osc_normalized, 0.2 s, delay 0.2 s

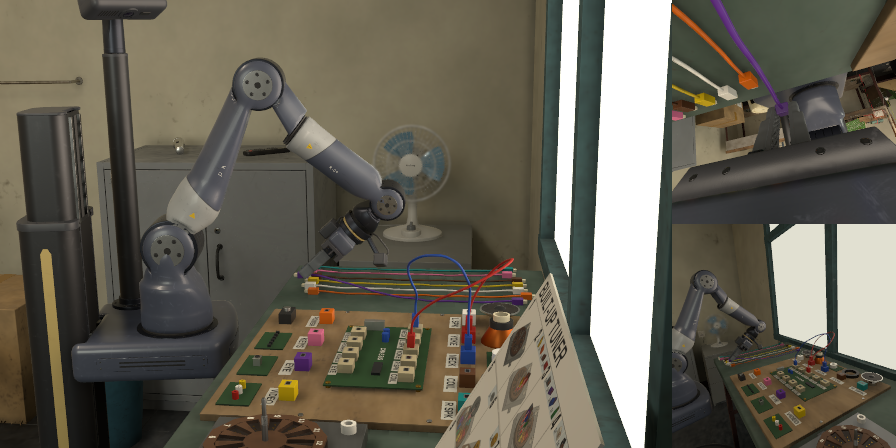R 329 19 840, -73 15 -67, -19 -98 -1, 15. Base. Camera 334 -1702 1317, 3 98 -22, 100 -4 -2

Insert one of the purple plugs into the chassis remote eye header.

[-0.026, -0.001, 0.348, -0.033, -0.233, -0.009, 1.00, 0.000, 0.000, 0.000]
